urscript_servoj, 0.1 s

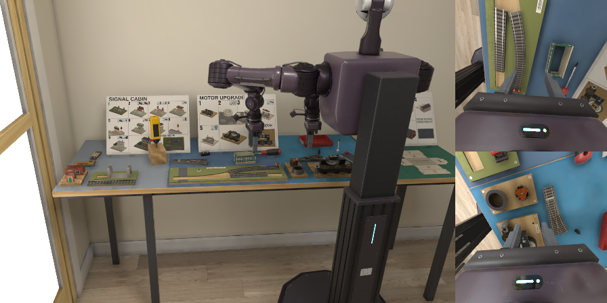R joints 95 1 -111 100 -68 1 -68, 362 50 116, 0 0 -100, 97 -25 0, 43. L joints 95 72 -115 116 -72 -7 45, 384 317 117, -1 0 -100, 100 3 -1, 59. Torso joints 792. Base. Camera -1200 741 792, 90 -17 -40, -18 -98 1
servoj([1.6512, 0.0224, -1.9456, 1.7441, -1.1909, 0.0135, -1.1807]) # right
rq_move(155) # right
servoj([1.6646, 1.2512, -2.0006, 2.0311, -1.2501, -0.1198, 0.7875]) # left
rq_move(118) # left
set_torso([0.792])
set_base([0.000, 0.000, 0.0000])

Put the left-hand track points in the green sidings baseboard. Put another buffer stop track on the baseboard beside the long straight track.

servoj([1.6497, 0.0051, -1.9436, 1.7301, -1.1954, 0.0173, -1.1772]) # right
servoj([1.6628, 1.2642, -2.0033, 2.0253, -1.2442, -0.1179, 0.7705]) # left
set_base([-0.005, -0.042, -0.0588])
